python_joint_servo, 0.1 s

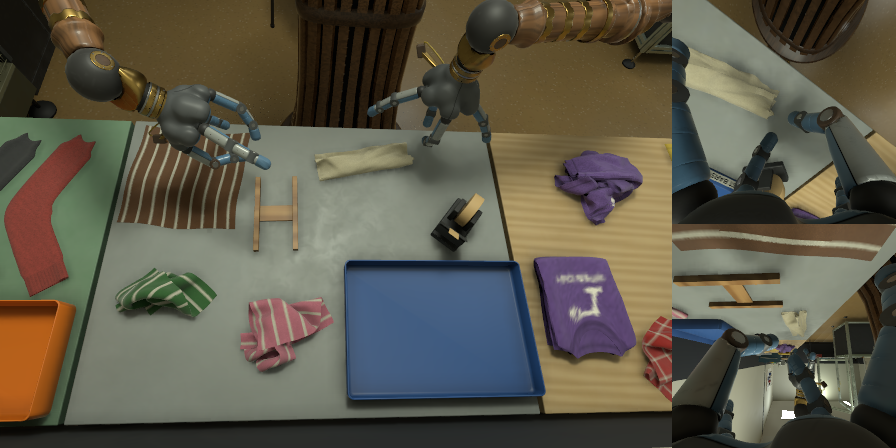R joints 95 65 -120 112 107 -59 -129, 443 -267 140, 0 77 -64, -71 45 54, 27, tips 0 -24 179, 139 0 161, 0 22 179, -140 0 160. L joints 71 56 -127 137 42 -90 67, 355 149 101, 0 -8 -100, -99 16 -2, 29, tips 0 22 179, 142 0 160, 0 -27 179, -142 0 160. Torso joints 478. Base. Camera 890 -125 800, -37 7 -93, 1 100 7
right.servo_j([1.667, 1.139, -2.088, 1.961, 1.867, -1.024, -2.249])
right.gripper.move(0.027)
right.move_thumb(0.000, -0.024, 0.179)
right.move_index(0.139, 0.000, 0.161)
right.move_middle(0.000, 0.022, 0.179)
right.move_ring(-0.140, 0.000, 0.160)
left.servo_j([1.242, 0.973, -2.222, 2.396, 0.734, -1.568, 1.164])
left.gripper.move(0.029)
left.move_thumb(0.000, 0.022, 0.179)
left.move_index(0.142, 0.000, 0.160)
left.move_middle(0.000, -0.027, 0.179)
left.move_ring(-0.142, 0.000, 0.160)
torso.move(0.478)
base.move(0.000, 0.000, 0.000)

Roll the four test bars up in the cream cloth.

right.servo_j([1.667, 1.138, -2.089, 1.961, 1.867, -1.024, -2.250])
right.move_thumb(0.000, -0.025, 0.179)
right.move_index(0.140, 0.000, 0.160)
right.move_ring(-0.140, -0.001, 0.161)
left.servo_j([1.178, 0.915, -2.182, 2.370, 0.718, -1.632, 1.230])
left.gripper.move(0.052)
left.move_thumb(0.000, 0.037, 0.179)
left.move_index(0.146, 0.000, 0.158)
left.move_middle(0.000, -0.036, 0.179)
left.move_ring(-0.146, 0.000, 0.158)
